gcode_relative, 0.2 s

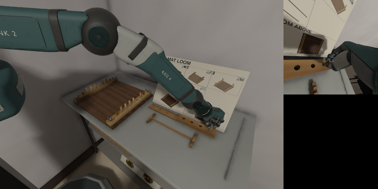R 697 -398 55, 12 -8 -99, 83 -54 14, 2, tips 15 37 124, 24 53 125, 6 56 125. Base. Camera 194 -486 526, 55 61 -57, 73 -69 -4

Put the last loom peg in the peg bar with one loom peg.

G91 G1 X0.0 Y0.0 Z0.9 A0.0 B0.0 C0.0 S0.4
